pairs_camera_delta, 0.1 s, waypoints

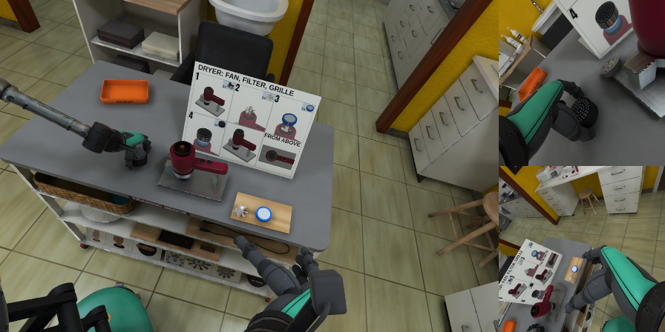R 39 127 396, -31 -39 87, 84 31 44, 96, tips 15 -12 123, 21 106 124, 4 106 125, -13 107 122, -28 104 102. L -373 -27 893, -17 59 79, -31 73 -62, 75, tips 15 -3 124, 23 -90 125, 6 -95 125, -10 -39 65, -21 -39 59. Base. Camera 760, 16 -60 -79

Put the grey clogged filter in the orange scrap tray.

R: position x=-1 y=+1 z=+0 rotation rx=+0.0 ry=+0.1 rz=+0.0 | L: position x=-2 y=+1 z=+0 rotation rx=-0.1 ry=-0.1 rz=+0.0 grip=-3 thumb thumb_x=+0 thumb_y=+0 thumb_z=+1 index index_x=+0 index_y=+0 index_z=+0 middle middle_x=+0 middle_y=+4 middle_z=+0 ring ring_x=+0 ring_y=+0 ring_z=+0 little little_x=+1 little_y=+0 little_z=+0 | base forward=+0 left=+0 turn_left=+0.0
